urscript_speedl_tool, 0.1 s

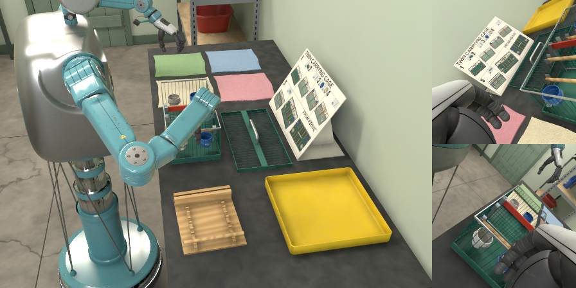R -69 852 1169, 0 100 -1, -19 1 98, 23, tips 15 28 124, 21 66 125, 4 65 126. L -200 812 1764, 8 100 -3, -94 9 32, 56, tips 15 -12 125, 21 -82 126, 4 -82 126. Base. Camera 1855, 0 60 80, 100 1 0

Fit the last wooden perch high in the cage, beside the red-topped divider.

speedl(in_tool([0.008, -0.224, 0.016, -0.10, 0.06, -0.09]), a=5) # right
rq_move(193) # right
set_thumb([0.000, 0.000, 0.000]) # right
set_index([0.000, 0.000, 0.000]) # right
set_middle([0.000, 0.000, 0.000]) # right
speedl(in_tool([0.000, 0.000, 0.000, 0.00, 0.00, 0.00]), a=5) # left
rq_move(108) # left
set_thumb([0.000, 0.000, 0.000]) # left
set_index([0.000, 0.000, 0.000]) # left
set_middle([0.000, 0.000, 0.000]) # left
set_base([0.000, 0.000, 0.00])
